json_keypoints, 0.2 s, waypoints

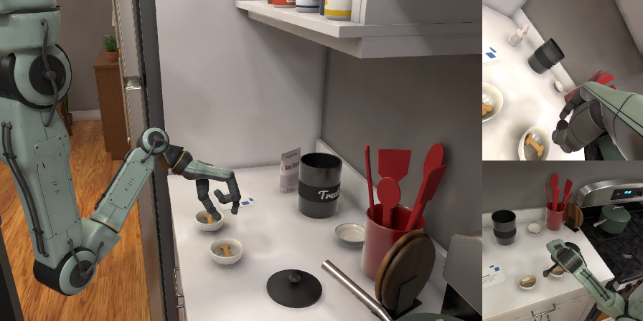R 453 174 138, 23 -28 -93, 97 6 22, 14, tips 20 32 149, 21 79 150, 8 52 90, -13 48 80. Camera 283 -801 707, 20 90 -39, 98 -21 0
{"arm": {"points": [426.0, 207.8, 250.1, 436.4, 173.2, 134.4, 469.7, 175.3, 141.8], "thumb": [19.6, 32.5, 149.0], "index": [20.7, 79.1, 149.7], "middle": [8.1, 52.4, 89.8], "ring": [-13.5, 48.4, 79.6]}}

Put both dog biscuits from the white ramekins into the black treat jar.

{"arm": {"points": [429.7, 207.7, 240.1, 436.3, 170.7, 124.8, 469.8, 172.7, 131.2], "thumb": [19.7, 32.2, 149.2], "index": [20.5, 79.6, 149.8], "middle": [8.0, 52.3, 90.5], "ring": [-13.5, 48.3, 80.2]}}
